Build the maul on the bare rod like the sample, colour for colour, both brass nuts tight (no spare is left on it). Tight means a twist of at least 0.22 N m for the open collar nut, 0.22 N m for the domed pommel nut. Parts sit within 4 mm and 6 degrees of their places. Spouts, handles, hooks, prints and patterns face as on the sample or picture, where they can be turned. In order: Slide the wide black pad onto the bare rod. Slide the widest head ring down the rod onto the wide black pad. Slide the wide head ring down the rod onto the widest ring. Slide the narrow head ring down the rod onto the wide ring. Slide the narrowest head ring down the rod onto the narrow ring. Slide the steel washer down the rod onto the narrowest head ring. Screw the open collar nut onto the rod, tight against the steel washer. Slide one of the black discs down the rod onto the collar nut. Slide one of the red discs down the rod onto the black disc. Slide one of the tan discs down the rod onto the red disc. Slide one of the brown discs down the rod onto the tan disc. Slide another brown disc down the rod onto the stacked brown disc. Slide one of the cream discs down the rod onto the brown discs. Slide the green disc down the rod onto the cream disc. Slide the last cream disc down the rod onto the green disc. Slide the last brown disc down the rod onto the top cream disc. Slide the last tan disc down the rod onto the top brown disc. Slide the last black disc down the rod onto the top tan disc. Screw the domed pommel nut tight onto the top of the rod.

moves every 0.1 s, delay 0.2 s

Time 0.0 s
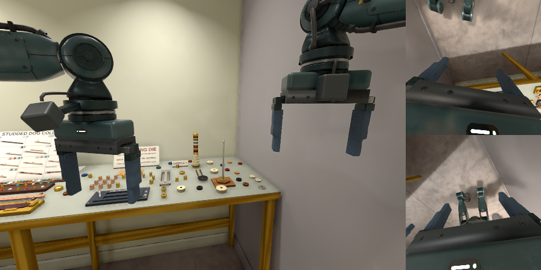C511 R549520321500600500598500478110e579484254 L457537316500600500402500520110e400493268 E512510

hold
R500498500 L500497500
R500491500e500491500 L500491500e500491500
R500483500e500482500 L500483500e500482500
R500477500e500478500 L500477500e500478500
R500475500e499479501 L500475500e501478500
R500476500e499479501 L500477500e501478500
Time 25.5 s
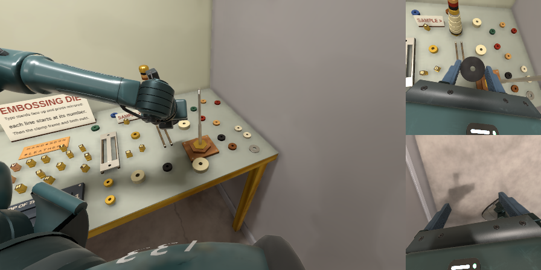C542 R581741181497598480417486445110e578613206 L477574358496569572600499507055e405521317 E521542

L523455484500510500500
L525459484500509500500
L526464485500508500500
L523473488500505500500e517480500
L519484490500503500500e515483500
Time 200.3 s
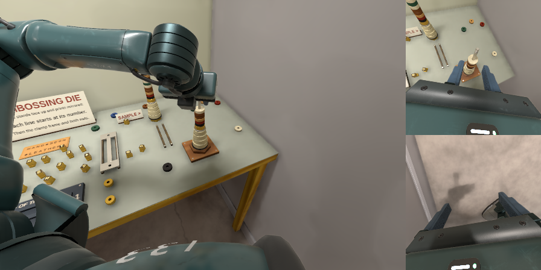C542 R581741181497598480417487445110e577613206 L498554349512571569599500483042e416517323 E521542

L500492539496500500500
L500509545496500501500
L500519546497500501500
L499525544497500500500
L498528543497500500500
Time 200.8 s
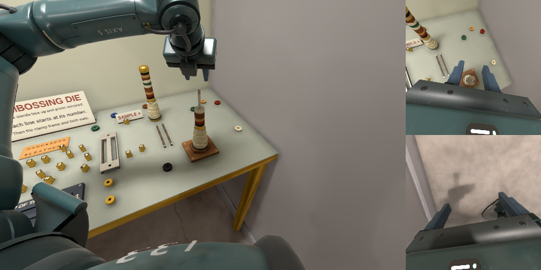C542 R581741181497598480417487445110e577613206 L498548368510577564599501484042e417515323 E521542

L497530542497500501500
L496531541497500501500e510511507
Re500500500 L495532540498500500500
L495533539498500500500
L495534539498500500500
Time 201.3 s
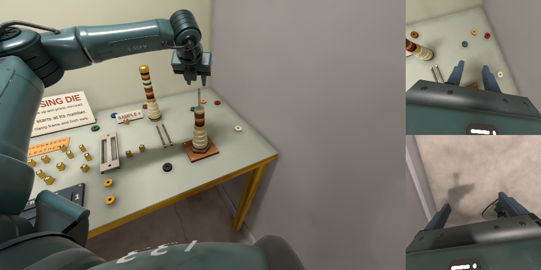C542 R581741181497598480417486445110e576613206 L497563392509581558599501484042e422523327 E521542

L494534539498500500500
L493535538498500501500
L494535538497500501500
L495536536497500500500
L495536533498500500500
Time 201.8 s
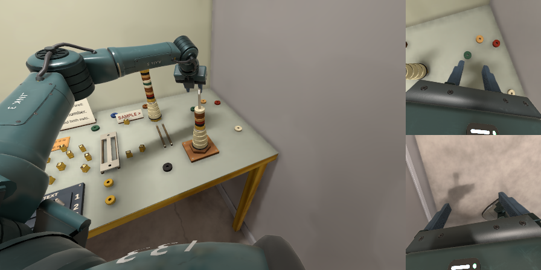C542 R581741181497598480417487445110e577613206 L494581413508584554599501484042e432532331 E521542

L496535524499500500500
L499532513
L500524505500500500500
L500515502
L500507500
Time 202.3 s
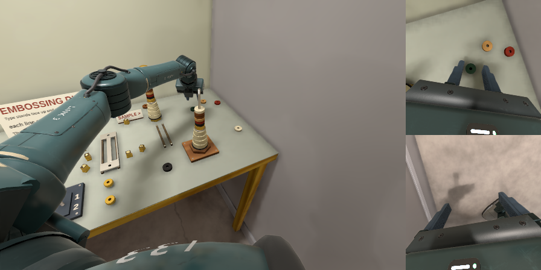C542 R581741181497598480417487445110e577613206 L492599426508586551599500484042e448543333 E521542

L500502500
hold
hold
L500506499
L500512499
L499516500
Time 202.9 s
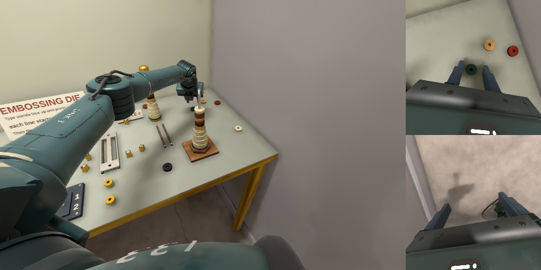C542 R581741181497598480417487445110e577613206 L492601426508586551599500484042e450545333 E521542

L500516500
L501512500
L501508500
L500504500
hold
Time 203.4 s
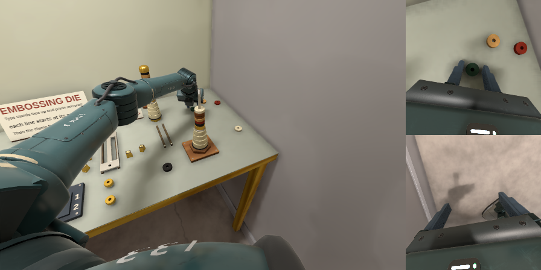C542 R581741181497598480417487445110e577613206 L492609426508586551599500484042e452549333 E521542

hold
L499500500500500500481
hold
L500500500
hold
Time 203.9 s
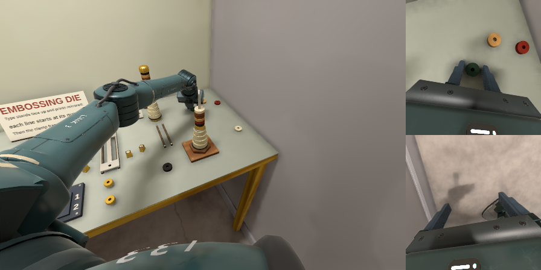C542 R581741181497598480417487445110e577613206 L492610426508586551599500484036e452550333 E521542

hold
hold
L500500500500500500490
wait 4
L500492500
L500482500
L500470497
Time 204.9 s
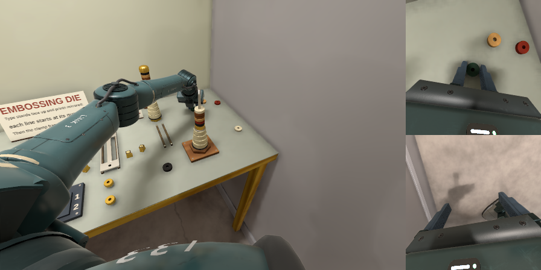C542 R581741181497598480417487445110e577613206 L492610426508586551599500483030e452550333 E521542

L501462494
L501456487
L503455479
L503456474
L504458473e478473495
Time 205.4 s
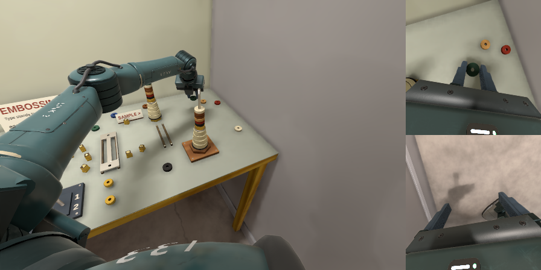C542 R581741181497598480417487445110e577613206 L492590422508586551599500484030e444540333 E521542

L504459471
L504459469
L504460468
L505462467
L506464465
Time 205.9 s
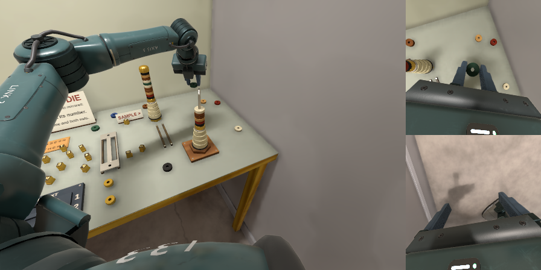C542 R581741181497598480417487445110e577613206 L494567406508585552599500484030e431527330 E521542

L506466463
L505468460
L506471458
L506476456
L507481455
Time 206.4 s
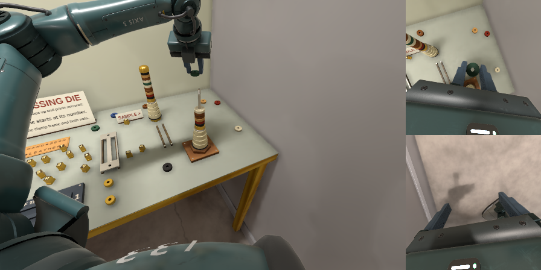C542 R581741181497598480417487445110e577613206 L496549386508585552599500484030e424518326 E521542

L507487456
L506493461e498490495
L504502471
L503509481
L502513490
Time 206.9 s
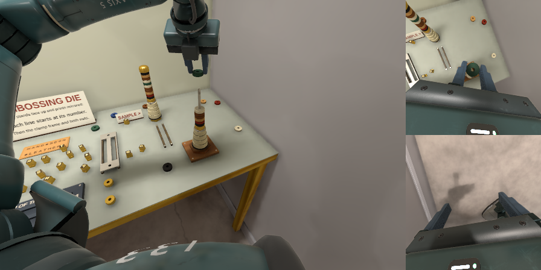C542 R581741181497598480417487445110e577613206 L499541363508585552599500484030e421512323 E521542

L501514497
L501511500
L500507500
L500503500
hold
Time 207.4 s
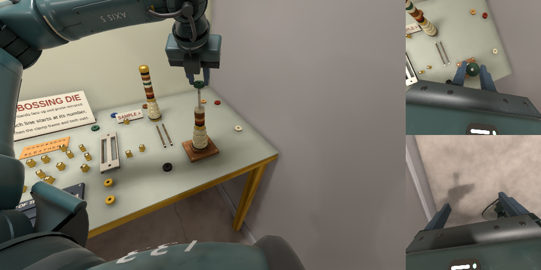C542 R581741181497598480417487445110e578613206 L500547359508586551599500484030e420513323 E521542

hold
L501501500
L501502500
L500507500
L500511499
L500513500
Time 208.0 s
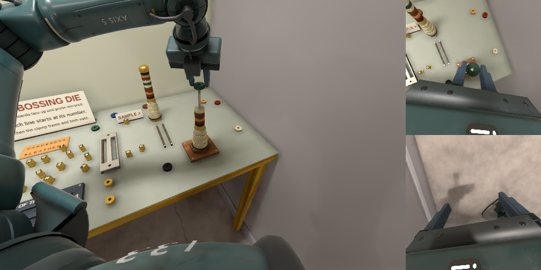C542 R581741181497598480417487445110e578613206 L500548359508586551599500484030e420514323 E521542

L500511500
L500506500
L499504500
hold
L500504500499500501500
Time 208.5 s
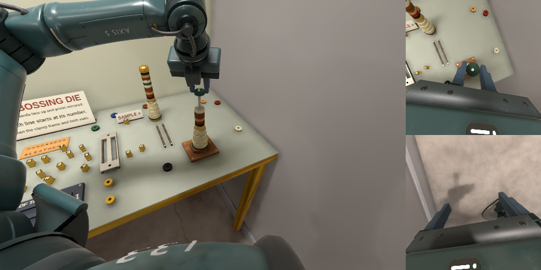C542 R581741182497598480417487445110e578613206 L500553359509585552599500484030e420516324 E521542

hold
hold
L499499500
L499494500
hold
